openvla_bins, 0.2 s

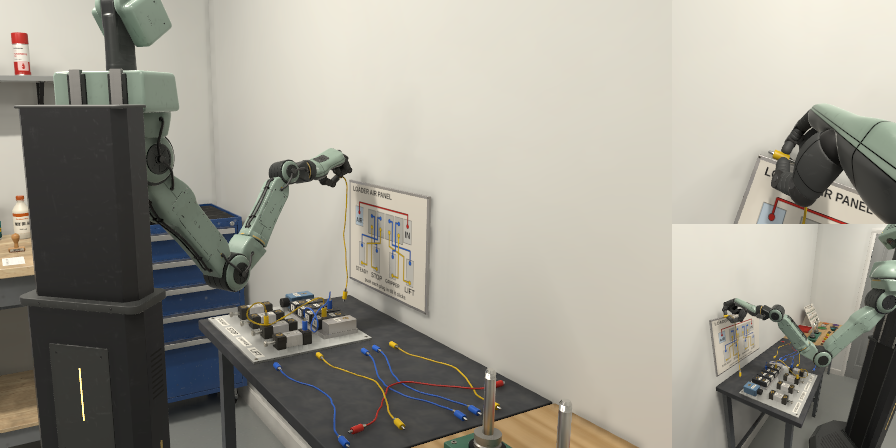R 19 -150 2051, 47 45 76, 59 -80 11, 0, tips 23 41 129, 25 67 131, 8 54 75, -14 52 68. Base. Camera 651, 0 -98 -19

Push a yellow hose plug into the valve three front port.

122 126 140 128 128 128 0 127 126 129 127 130 130 128 128 128 128 128 128 128 128 128
